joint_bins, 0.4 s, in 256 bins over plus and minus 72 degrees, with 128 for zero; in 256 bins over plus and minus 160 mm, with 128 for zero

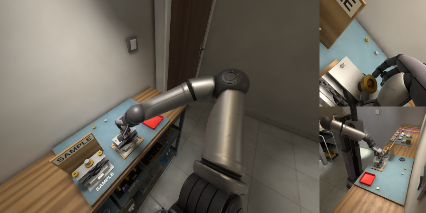R joints 151 53 23 128 70 37 -113, 471 -161 121, 3 3 -100, 98 17 4, 20, tips 15 16 91, 14 60 93, 5 38 52, -8 36 47. Torso joints 764. Base. Camera 111 -59 584, 54 -51 -67, -69 -73 0

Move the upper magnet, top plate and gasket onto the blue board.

131 127 128 128 133 129 125 84 127 127 127 128 132 127 128 127 134 128 126 134 128 128 128 128
